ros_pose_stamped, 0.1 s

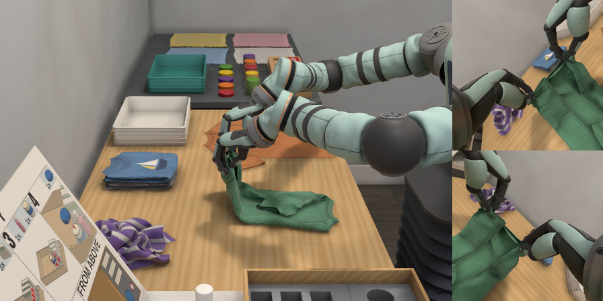R 597 -73 124, 18 16 -97, 97 14 20, 0, tips 16 38 102, 18 48 106, 7 44 105. L 606 41 123, 15 -19 -97, -93 30 -20, 0, tips 15 -40 102, 17 -48 106, 3 -40 102. Base. Camera 610 1195 662, 0 -92 -40, -100 0 0
right_pose: {position: {x: 0.5970, y: -0.0725, z: 0.1239}, orientation: {x: 0.646, y: 0.754, z: 0.120, w: 0.013}}
right_gripper: {position: 0.0000}
right_thumb: {thumb_x: 0.0155, thumb_y: 0.0376, thumb_z: 0.1025}
right_index: {index_x: 0.0182, index_y: 0.0481, index_z: 0.1059}
right_middle: {middle_x: 0.0067, middle_y: 0.0442, middle_z: 0.1050}
left_pose: {position: {x: 0.6064, y: 0.0409, z: 0.1227}, orientation: {x: -0.579, y: 0.806, z: -0.122, w: 0.004}}
left_gripper: {position: 0.0000}
left_thumb: {thumb_x: 0.0149, thumb_y: -0.0398, thumb_z: 0.1018}
left_index: {index_x: 0.0172, index_y: -0.0485, index_z: 0.1057}
left_middle: {middle_x: 0.0026, middle_y: -0.0405, middle_z: 0.1025}
base: {forward: 0.0000, left: 0.0000, turn_left: 0.000}

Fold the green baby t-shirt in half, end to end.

right_pose: {position: {x: 0.5918, y: -0.0711, z: 0.1279}, orientation: {x: 0.644, y: 0.754, z: 0.126, w: 0.015}}
right_thumb: {thumb_x: 0.0176, thumb_y: 0.0651, thumb_z: 0.0857}
right_index: {index_x: 0.0163, index_y: 0.0229, index_z: 0.0926}
right_middle: {middle_x: 0.0043, middle_y: 0.0340, middle_z: 0.0990}
left_pose: {position: {x: 0.6010, y: 0.0421, z: 0.1269}, orientation: {x: -0.578, y: 0.807, z: -0.123, w: 0.005}}
left_thumb: {thumb_x: 0.0174, thumb_y: -0.0649, thumb_z: 0.0859}
left_index: {index_x: 0.0164, index_y: -0.0240, index_z: 0.0933}
left_middle: {middle_x: 0.0041, middle_y: -0.0353, middle_z: 0.0989}
